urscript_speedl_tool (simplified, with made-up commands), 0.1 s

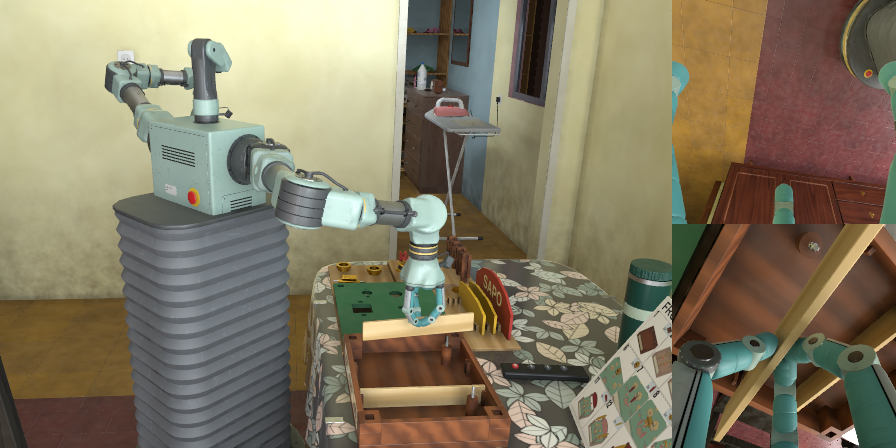R 191 596 1177, 1 100 -2, 23 -3 -97, 2, tips 0 -13 145, 5 4 142, -6 4 142. L -466 400 2139, 0 100 0, 73 0 -68, 142, tips 0 82 147, 71 -41 147, -71 -41 147. Base. Camera 737, 0 30 95, 100 -1 0

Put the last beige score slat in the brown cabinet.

right: speedl(in_tool([-0.024, 0.037, 0.079, 0.00, 0.01, 0.18]), a=5)
right: rq_move(255)
right: set_thumb([0.000, 0.000, 0.000])
right: set_index([0.000, 0.000, 0.000])
right: set_middle([0.000, 0.000, 0.000])
left: speedl(in_tool([-0.003, -0.002, 0.000, 0.00, 0.00, 0.00]), a=5)
left: rq_move(0)
left: set_thumb([0.000, 0.000, 0.000])
left: set_index([0.000, 0.000, 0.000])
left: set_middle([0.000, 0.000, 0.000])
set_base([0.000, 0.000, 0.00])
